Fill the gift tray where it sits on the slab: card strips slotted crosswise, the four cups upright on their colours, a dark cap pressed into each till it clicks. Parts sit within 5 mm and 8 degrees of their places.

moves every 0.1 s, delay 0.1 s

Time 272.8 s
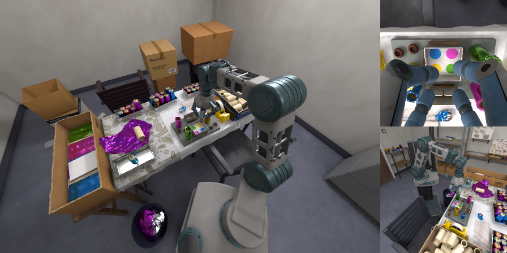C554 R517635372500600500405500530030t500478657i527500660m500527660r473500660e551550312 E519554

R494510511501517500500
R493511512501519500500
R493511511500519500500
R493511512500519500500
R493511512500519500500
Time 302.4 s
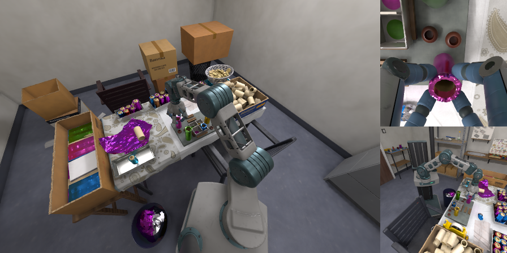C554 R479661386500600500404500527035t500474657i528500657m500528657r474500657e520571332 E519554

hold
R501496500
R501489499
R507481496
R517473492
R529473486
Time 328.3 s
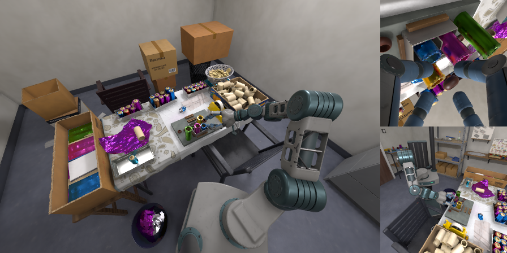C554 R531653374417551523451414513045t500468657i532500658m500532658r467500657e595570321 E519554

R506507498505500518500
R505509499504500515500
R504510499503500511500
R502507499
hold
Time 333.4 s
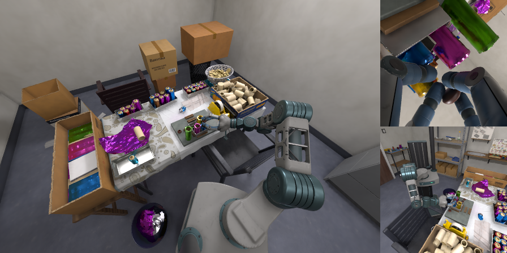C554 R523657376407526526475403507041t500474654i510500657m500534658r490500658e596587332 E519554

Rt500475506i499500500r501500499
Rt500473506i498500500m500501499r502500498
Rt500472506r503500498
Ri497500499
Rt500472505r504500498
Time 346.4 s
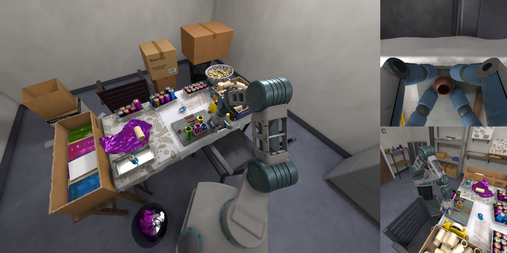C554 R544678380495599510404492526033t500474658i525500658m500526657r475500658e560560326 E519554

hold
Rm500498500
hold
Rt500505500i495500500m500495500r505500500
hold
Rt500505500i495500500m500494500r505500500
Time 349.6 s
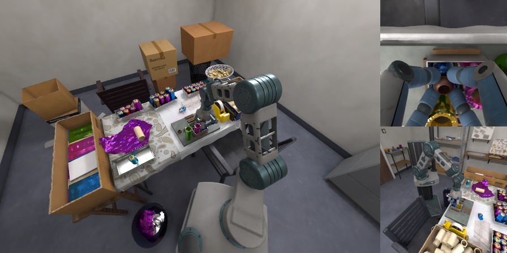C554 R522663376500600500404500527024t500480657i520500657m500524658r477500658e546556322 E519554

Rt500496500i504500500m500504500r496500500
Rt500496500i504500500m500504500
Ri504500500m500502500r498500500
Rt500497501
Rt500498500m500499499
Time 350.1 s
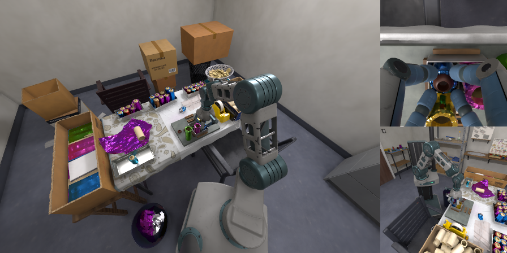C554 R522663376500600500404500527034t500475657i526500658m500528658r473500658e546556322 E519554

R500497500
R500492500i501500500
R500489501
R500488501
R500491501
hold
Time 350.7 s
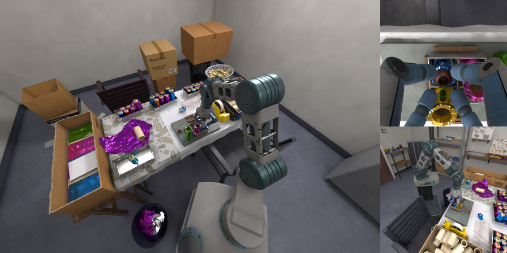C554 R522658376500600500404500527034t500474657i527500658m500527657r473500658e547554321 E519554

R500499500
hold
hold
R506501498
R512503497
R516505496
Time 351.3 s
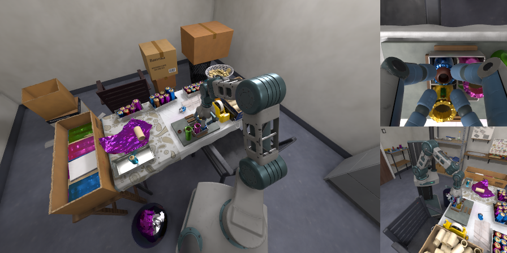C554 R523658376500600500404500527034t500474657i527500658m500527657r473500658e548554320 E519554

R514507496
R507509498
R501509500
R498510501
R498512500m500502502
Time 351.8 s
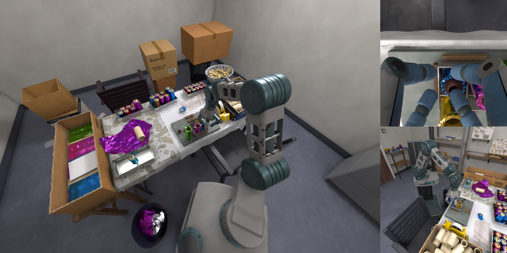C554 R527661375499600501404499527031t500474657i527500658m500524655r473500658e549554321 E519554

R500511500m500504504
R502509499m500507505
R504504499m500510506
R504498499m500512507
R499494500m500512506
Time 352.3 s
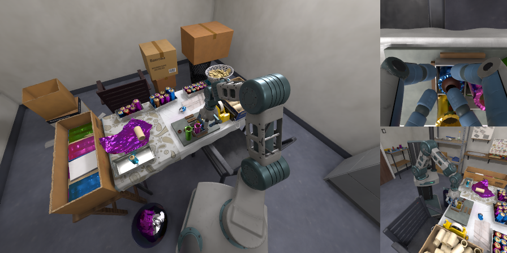C554 R526661375499600501404499527029t500474657i527500658m500522655r473500658e550554320 E519554

R492492502
R486493503
R486495504m500498499
R490498503m500495498
Rm500495498
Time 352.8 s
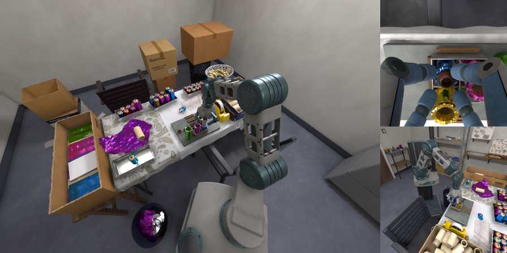C554 R522658376500600500404500527038t500474657i527500658m500531660r473500658e546554321 E519554

Rm500497498
Rm500498499
hold
hold
hold
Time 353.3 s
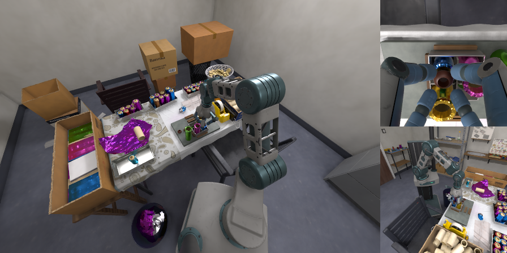C554 R521658376500600500404500527034t500474657i527500658m500527658r473500658e546554321 E519554

hold
hold
hold
hold
hold
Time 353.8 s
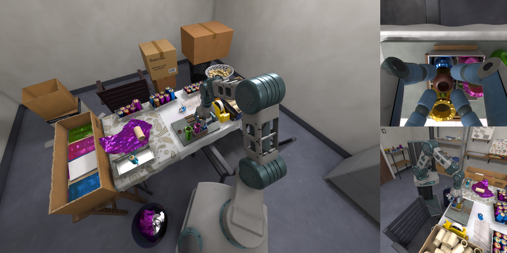C554 R521658376500600500404500527034t500474657i527500658m500527658r473500658e546554321 E519554

hold
R500501500t500498501i501500500m500501500r499500500
R500505500i502500500m500502500r498500500
R500509500t500498500
R500511500
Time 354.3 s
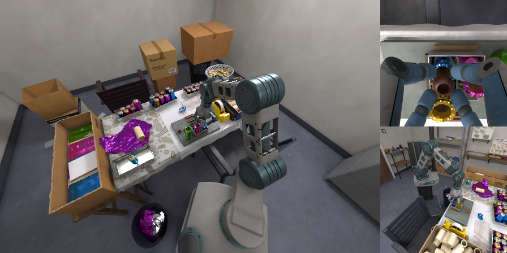C554 R521659377500600500404500527036t500472658i528500658m500528658r472500658e546555322 E519554

R500510500
R501506500
hold
hold
hold
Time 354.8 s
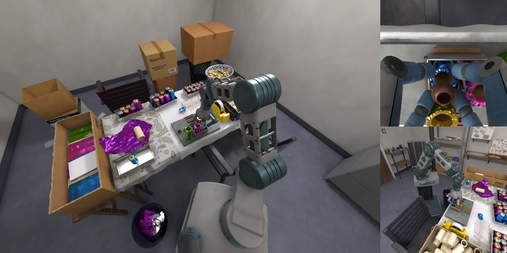C554 R521662377500600500404500527038t500472657i528500658m500528658r471500658e546556323 E519554

Rt500505500i494500500m500494500r506500500
hold
Ri494500500m500494500r506500500
Rt500505500i495500499m500495499r505500499
Rt500503499i494500498m500494498r506500498
Rt500510495i484500492m500484492r516500492
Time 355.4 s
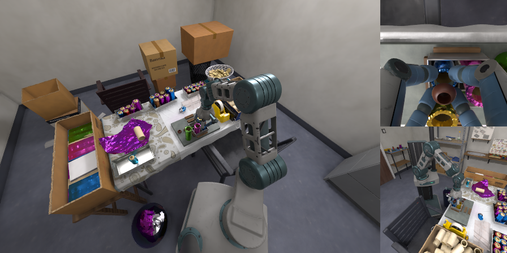C554 R521662377500600500404500527024t500478657i521500657m500521657r479500657e546556323 E519554

Rt500503499i495500498m500495498r505500498
Rt500507497i490500495m500490495r510500495
Rt500509496i487500493m500487493r513500493
Rt500497501i503500502m500503502r497500502
Rt500493504i510500505m500509505r490500505
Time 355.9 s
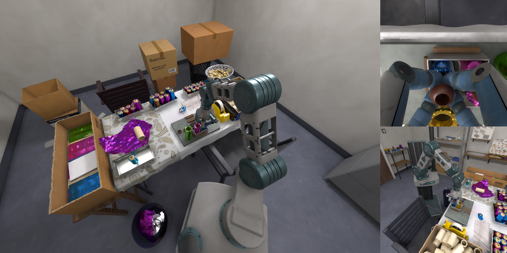C554 R521662377500600500404500527004t500487653i510500653m500511653r490500653e546556323 E519554

Rm500509504
Ri495500500r505500500
hold
Ri491500497r509500497
Ri490500496r510500496
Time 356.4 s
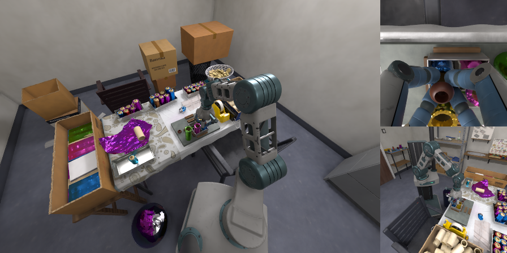C554 R521662377500600500404500527021t500480657i512500656m500520657r488500656e546556323 E519554

Ri491500496r510500496
Ri490500496r510500496
Ri490500496r510500496
Ri491500496r509500496
Ri493500496r507500496
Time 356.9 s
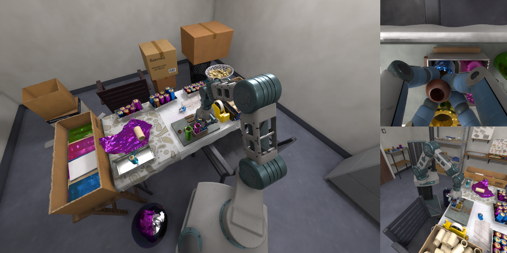C554 R521662377500600500404500527021t500480657i508500655m500520657r493500655e546556323 E519554

Ri491500494r512500492
Ri487500492r514500491
Ri486500491
Ri488500493
Ri486500491
R500501500i490500494
R500504500i492500496
R500505500i493500496
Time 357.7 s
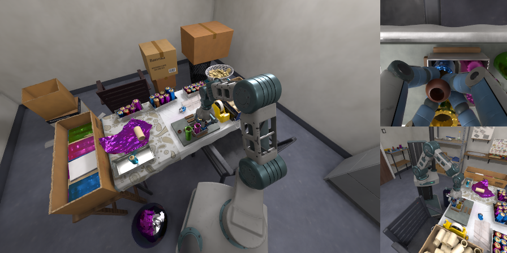C554 R521663377500600500404500527021t500480657i508500655m500520657r493500655e545556323 E519554

Rr514500491
hold
hold
Rt500509501i489500494m500494500r508500495
Ri486500491r512500492
R499504499m500493500r514500491
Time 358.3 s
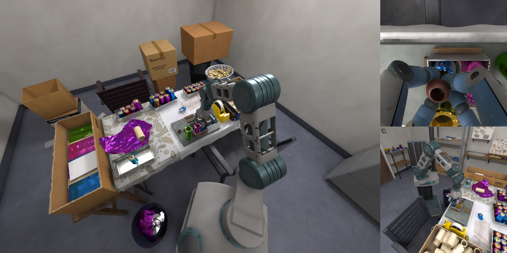C554 R522663377501600500404501527019t500482658i508500655m500520658r493500655e545556323 E519554

Rt500506499r514500491
hold
Ri486500491
hold
Ri494500497m500494498r505500497
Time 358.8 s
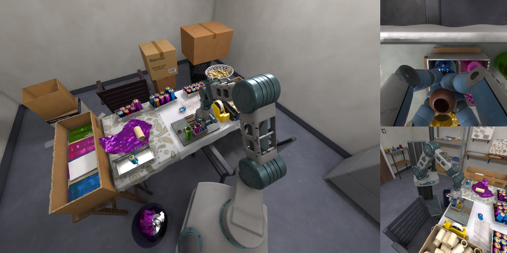C554 R521662377501600500404501527014t500486659i507500655m500519660r494500654e545556323 E519554

Rm500493497
hold
Rt500502500
hold
hold
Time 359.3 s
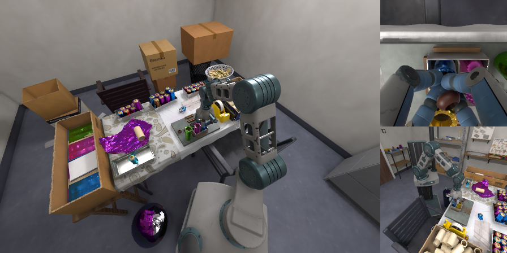C554 R521662377500600501404500527014t500486659i508500655m500519660r493500655e545556323 E519554

R500500499t500501500i497500499m500497499r503500499
R500494499t500500499i499500500m500500501r501500500
R500489500t500498499i503500500m500503500r497500500
R501487500t500497499i503500500m500505500r497500500
R500491500t500499499i504500501m500500499r496500501
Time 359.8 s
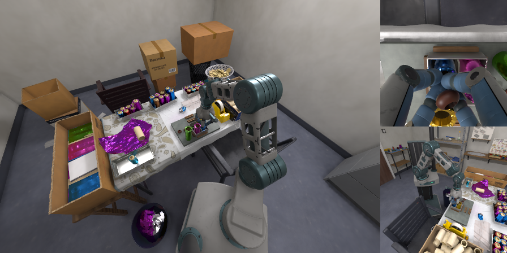C554 R521659376500600500404500527016t500484659i509500656m500520660r491500655e546554321 E519554

R500497500i504500501m500497498r495500501
Rt500501499i504500501m500495498r496500501
Ri503500501r497500501
Rr498500501
hold
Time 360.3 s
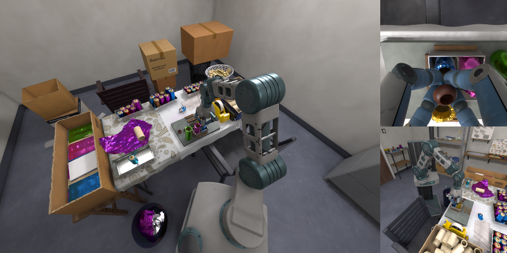C554 R521658376500600500404500527014t500484657i514500657m500517658r486500656e546554321 E519554

Rm500499500
hold
R500499500
R499492502
R497485506
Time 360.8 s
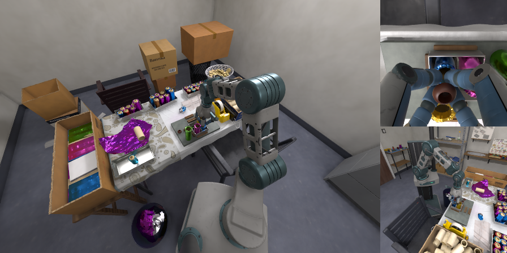C554 R521658376500600500404500527013t500484657i515500657m500516658r485500657e546554320 E519554

R491484516
R487488525
R487496524
R491504517
R495509509
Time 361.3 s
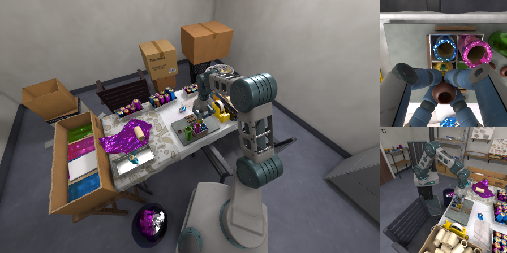C554 R516652385500600500404500527013t500484657i515500657m500516658r485500657e542557326 E519554

R498510503
R500506500
hold
hold
hold
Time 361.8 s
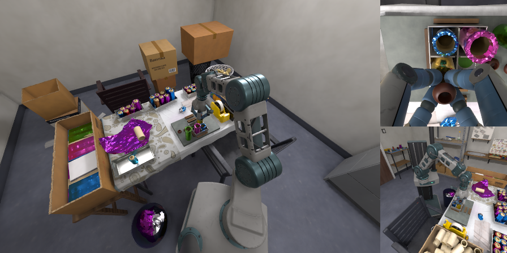C554 R516655387500600500404500527012t500484657i515500657m500516658r485500657e541558327 E519554

Rt500494500i507500500m500507499r493500500
Rt500489500i512500500m500513499r488500500
hold
Rt500495500m500506500
hold
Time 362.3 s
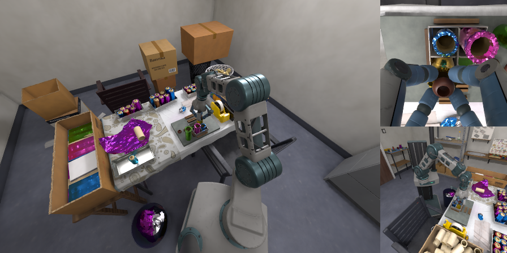C554 R516655387500600500404500527033t500474657i525500657m500527657r475500657e541558327 E519554

hold
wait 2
R500499500
R500495500
R500491500
R500488500
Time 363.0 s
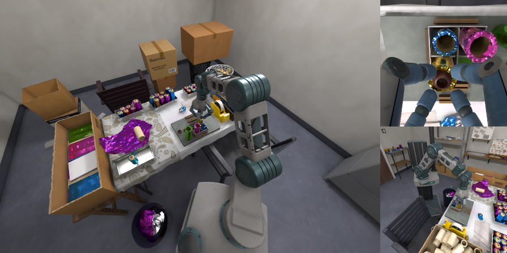C554 R516653387500600500404500527034t500474657i527500657m500527657r473500657e542558327 E519554

R500488501
hold
R500498500
hold
hold
R502501506
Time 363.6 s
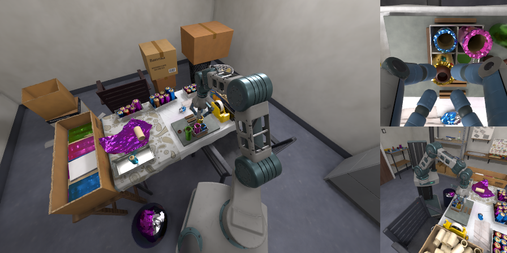C554 R516650387500600500404500527034t500474657i527500657m500527657r473500657e542557326 E519554

R504503512
R506506516
R505507514
R503508508
R500509501
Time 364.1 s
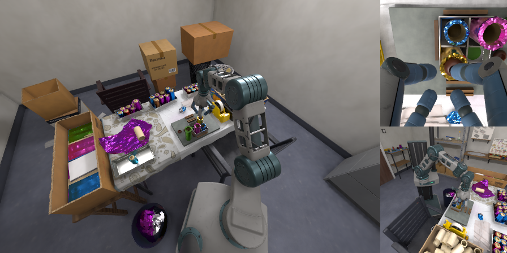C554 R518653393500600500404500527034t500474657i526500657m500527657r473500657e541561331 E519554

R499510497
R499512497i502500502
R500511499
Ri506500505
R501503502i508500506
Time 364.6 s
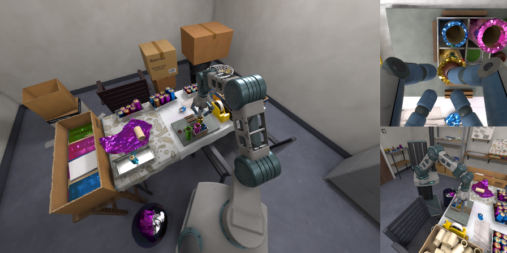C554 R517654393500600499404500527034t500474657i521500654m500527657r473500657e541561331 E519554

R501498502i509500506
R499494498i509500505
R498492492i507500504
R496492487
R496495485i498500499
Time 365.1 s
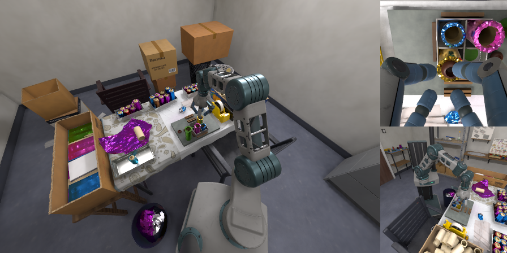C554 R517651390500600500404500527034t500474657i531500660m500527657r473500657e542558328 E519554

R497498490i496500497
R499499496i496500497
hold
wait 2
R497497496t500489500i511500500m500511500r489500500
R493495490
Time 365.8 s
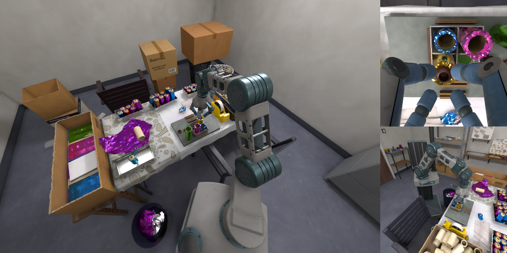C554 R516650387500600500404500527035t500473657i527500657m500527657r473500657e542557325 E519554

R484494479
R477494470
R472494463
R471494461
R472494463
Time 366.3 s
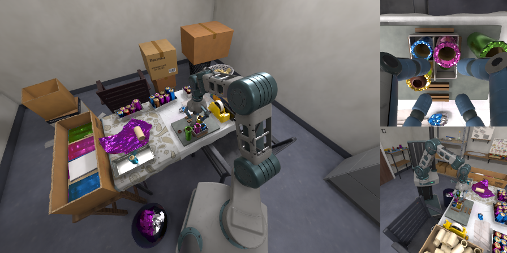C554 R505647373500600501404500527056t500463657i538500658m500538657r462500657e539551316 E519554

R475496467
R483502477
R492507488e499502499
R497506496
hold
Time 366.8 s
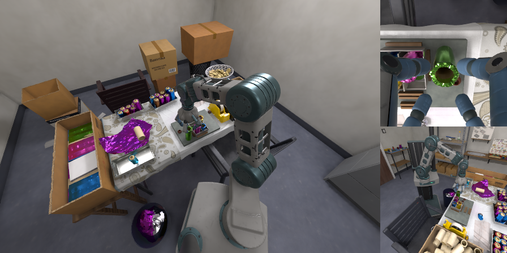C554 R496648361500600500404500527056t500463657i538500658m500538657r462500657e537550311 E519554

hold
hold
hold
R501507500
R500514500
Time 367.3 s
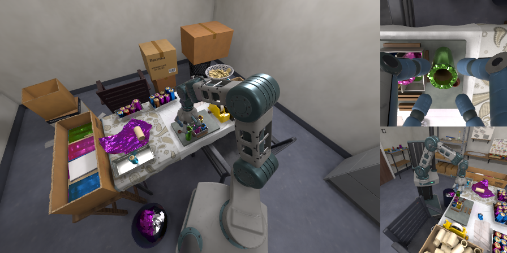C554 R496648361500600500404500527056t500463657i538500658m500538657r462500657e537550312 E519554

R500518500
R500516500
R500509500
hold
R500500500
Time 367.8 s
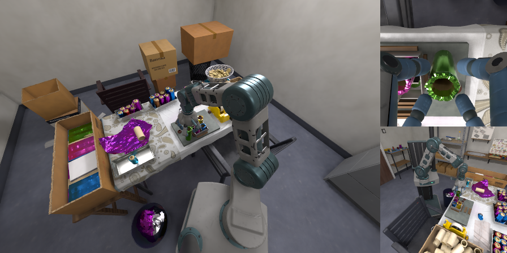C554 R496655361500600500404500527056t500463657i538500658m500538657r462500657e535552314 E519554

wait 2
Rt500512500i488500500m500489500r511500500
hold
Rt500511500i488500500m500489500r511500500
Rt500502500i494500500m500499500r504500500
Rt500504498i494500497m500495498r505500498
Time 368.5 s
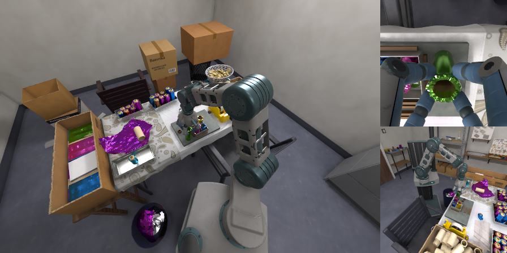C554 R496655361500600500404500527039t500472658i528500659m500530658r471500658e535551314 E519554

Rt500510495i486500493m500486494r514500494
Rt500515493i478500489m500477490r522500490
Rt500515493i477500489m500477489r523500489
Ri478500489r522500489
hold
R500495502
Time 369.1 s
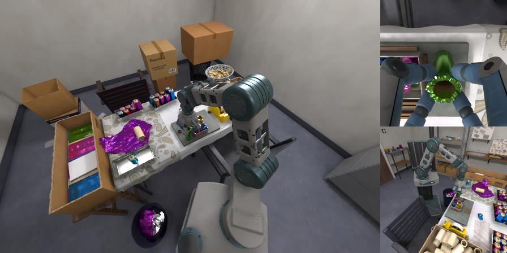C554 R496655361500600500404500527036t500474657i527500657m500529657r472500657e535552314 E519554

R499487504
R494484515
R487487530
R481493544
R478496551
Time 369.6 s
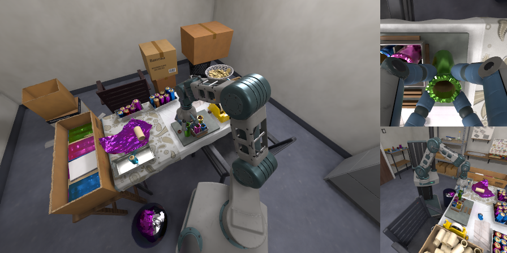C554 R492649370500600500404500527036t500474657i527500657m500529657r472500657e531555320 E519554

R478498552
R479500550
R484506539
R490514524
R496517511
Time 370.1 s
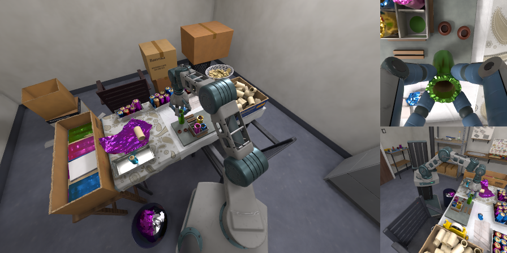C554 R483650393500600499404501527036t500474657i527500657m500529657r472500657e519569334 E519554

R499514503
R499508500
R500504500
R500501500
hold
